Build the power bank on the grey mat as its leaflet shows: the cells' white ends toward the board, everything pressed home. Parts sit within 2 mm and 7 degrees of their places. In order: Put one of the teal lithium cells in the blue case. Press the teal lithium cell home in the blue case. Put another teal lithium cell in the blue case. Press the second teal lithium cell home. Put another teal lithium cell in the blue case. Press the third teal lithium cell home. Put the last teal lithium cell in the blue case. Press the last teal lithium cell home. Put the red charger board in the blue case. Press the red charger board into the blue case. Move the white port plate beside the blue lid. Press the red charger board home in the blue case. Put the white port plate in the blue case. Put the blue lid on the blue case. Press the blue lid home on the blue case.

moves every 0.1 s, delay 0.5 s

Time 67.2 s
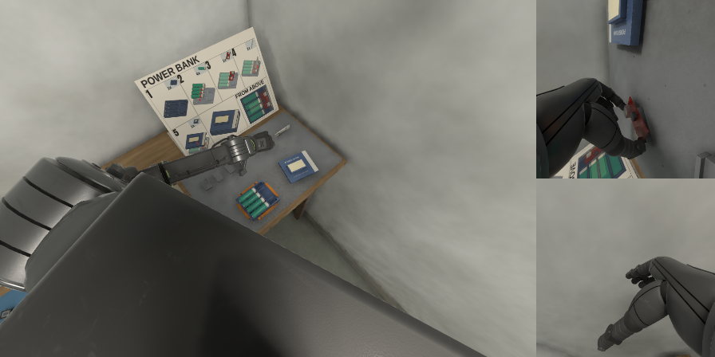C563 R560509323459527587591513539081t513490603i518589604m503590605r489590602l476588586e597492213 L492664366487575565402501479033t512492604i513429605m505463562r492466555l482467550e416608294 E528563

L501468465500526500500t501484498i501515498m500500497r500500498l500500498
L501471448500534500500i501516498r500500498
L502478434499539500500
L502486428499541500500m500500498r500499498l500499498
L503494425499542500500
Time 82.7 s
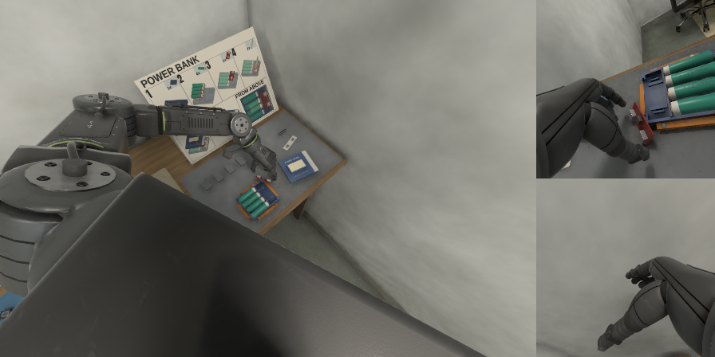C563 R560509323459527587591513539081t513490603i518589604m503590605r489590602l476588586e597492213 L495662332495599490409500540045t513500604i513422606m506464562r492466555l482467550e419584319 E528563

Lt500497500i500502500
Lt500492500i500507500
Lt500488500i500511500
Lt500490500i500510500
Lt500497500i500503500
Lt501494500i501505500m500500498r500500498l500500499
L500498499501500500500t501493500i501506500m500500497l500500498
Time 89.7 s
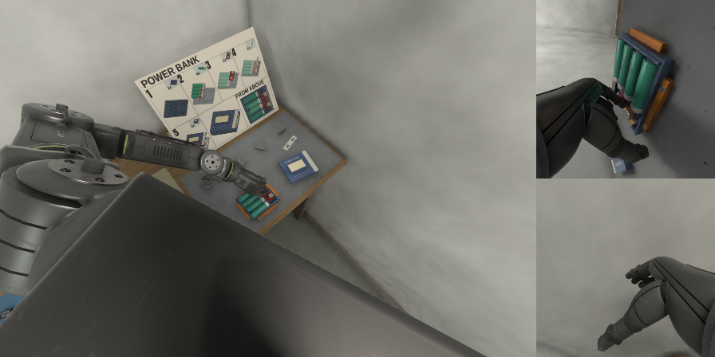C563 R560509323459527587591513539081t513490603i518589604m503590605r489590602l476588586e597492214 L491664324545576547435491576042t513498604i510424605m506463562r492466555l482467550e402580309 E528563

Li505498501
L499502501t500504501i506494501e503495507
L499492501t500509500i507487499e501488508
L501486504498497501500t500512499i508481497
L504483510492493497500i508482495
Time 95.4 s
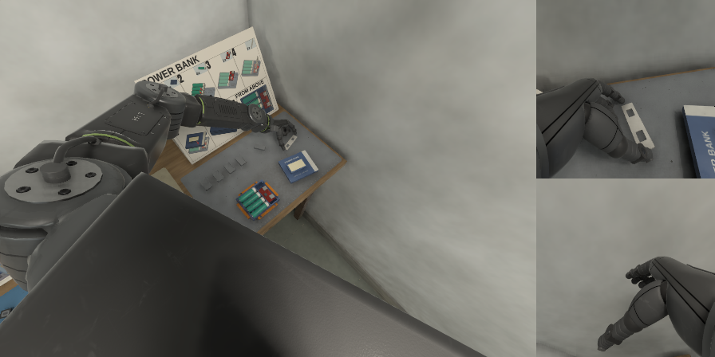C563 R560509323459527587591513539081t513490603i518589604m503590605r489590602l476588586e597492214 L518666372542586471443499418049t516501604i514417604m506463562r492466555l482467550e441584328 E528563

Lt497491500i499513501m500500497l501500498
Lm500500497r500500498l501500498
Lt496493500i499513501r500500498
hold
Lt496493500m500500498r500500498l500500498
hold
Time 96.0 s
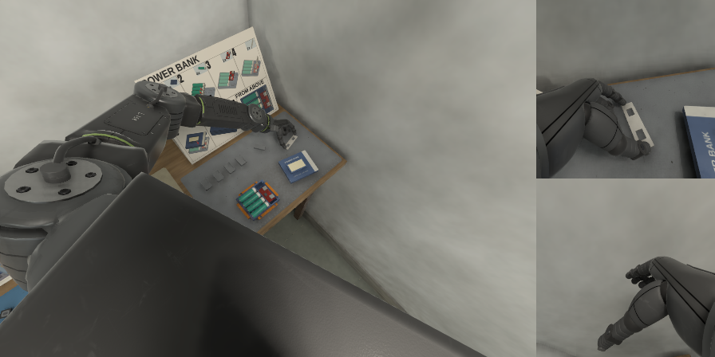C563 R560509323459527587591513539081t513490603i518589604m503590605r489590602l476588586e597492214 L518666372542586471444500417040t517495605i514421605m506463558r492466553l483467548e441584328 E528563

Lt497494500i499513500m500500498
Lt497498501i499509501m500500501r499500500l500500501
Lt496505501i498501501m500501505r499500503
Lt496511500i498495500m500501507r500500503l500500503
Lt495512499i498494500l500500503
Lt494513498i497494499r500500502
Lt494509498
L500501498t494506498i497498499r500500502l500500502
L500498499t497498500i498502500
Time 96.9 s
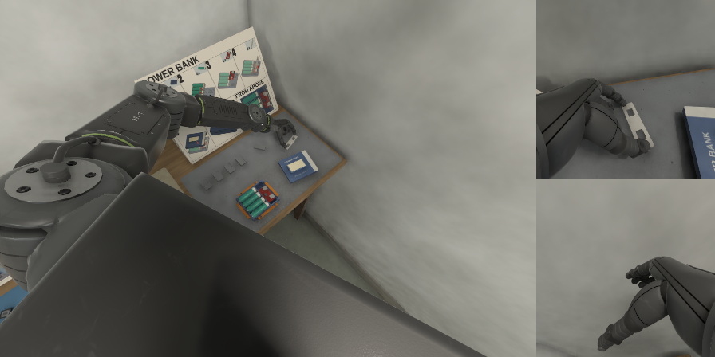C563 R560509323459527587591513539081t513490603i518589604m503590605r489590602l476588586e597492214 L518666372542586471443500417039t517494606i514422606m506464558r491466551l482467546e441584328 E528563

L500492499t499490502i499508502m500500498r500500499l500500499
L499487499t499488503i499509502m500500497r500500497l501500498
L499481498t500491502
L499479498t500495501m500500497r500500498l501499498
L499483498i500501500m500500497r500500498l500500498
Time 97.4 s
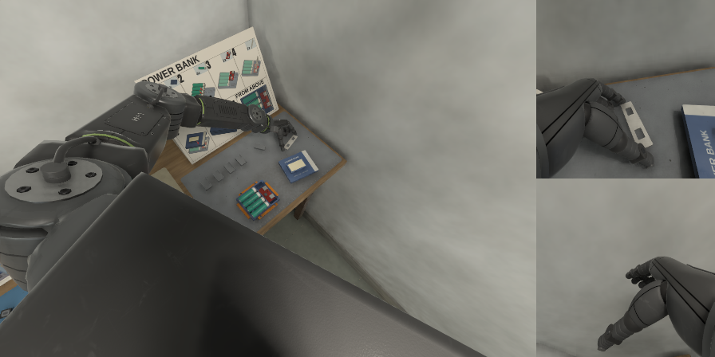C563 R560509323459527587591513539081t513490603i518589604m503590605r489590602l476588586e597492214 L518666371542586471443500418056t514508604i514416605m506464562r492466554l482467549e441583328 E528563

Lt500508498i500492498m499500504r500500504l500500503
L500496499t500506499i500494499r500500504l500501503
Lt500499500i500501500m500499502r500500501l500500501
Lt500504499i500497499m500499502r500500501l500500501
hold
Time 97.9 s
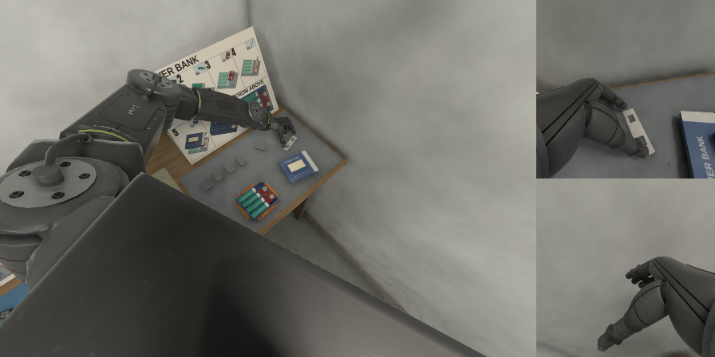C563 R560509322459527587591513539081t513490603i518589604m503590605r489590602l476588586e597492213 L518661371542586470443499418040t513497607i512425607m506464558r492466552l483467547e439577330 E528563

hold
Lt500503499i500496499
Lt500503499i500496499
Lt500504499i500495499
Lt500505499i500496499
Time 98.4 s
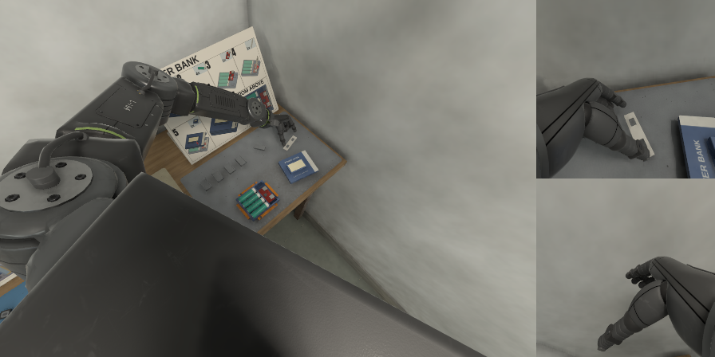C563 R560509322459527587591513539081t513490603i518589604m503590605r489590602l476588586e597492213 L517659371542586470443499418047t513501606i512421606m505463562r492466554l482467549e438576330 E528563

hold
hold
hold
hold
hold
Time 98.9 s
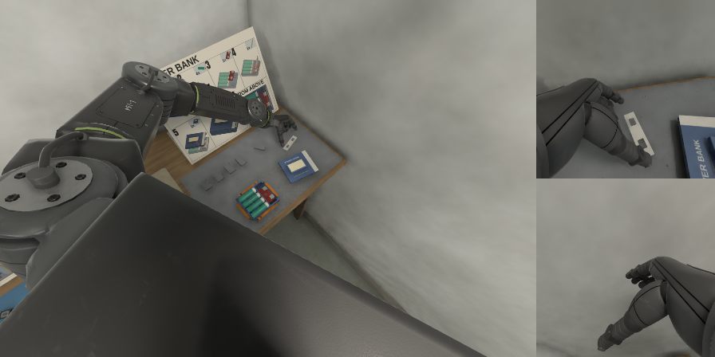C563 R560509322459527587591513539081t513490603i518589604m503590605r489590602l476588586e597492213 L517659371542586470443499418059t512509604i512412604m505463563r492466555l482467550e438576330 E528563

L500499499e498507497
Le495511494
L500499499e494515492
Le493517491
Le494519490
Le493522488
L500499499500497501500t500495501i500505501e496512493
L499500498500491504500t500491500i500510498e499498501
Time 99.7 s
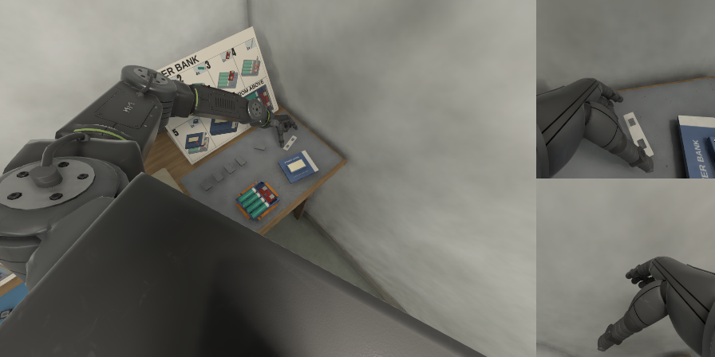C563 R560509322459527587591513539081t513490603i518589604m503590605r489590602l476588586e597492213 L518659371542586470443499418061t512510603i512411604m505463563r492466555l482467550e437578329 E528563

L500500497499485506500t500488495i500511495
L501500496499479508500t500487489i500512488
L502500496499474509500t500489487i500511488
L502499498499469511500t501489491i501510492e502519490
L501499500500465513500t501489495i501510497
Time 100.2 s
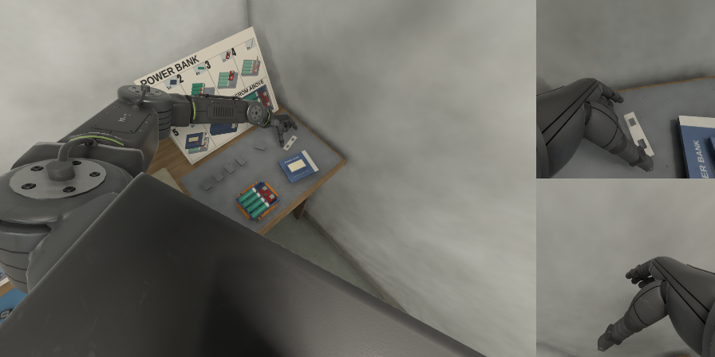C563 R560509322459527587591513539081t513490603i518589604m503590605r489590602l476588586e597492213 L518660371541586471446497416053t513506604i512417605m505463563r492466555l482467550e435583326 E528563

L502499500500461514500t500496499i500501499m500500499
L503500498499460515500t500496499i501504499m500500498r500500499l500500499
L503500497499459516500t500498500i500503500m500501500r500500501l501500500e538513499
L503501497498459516500l501500500
L503501496498460516500t500498500m500500501r500500501l500500501
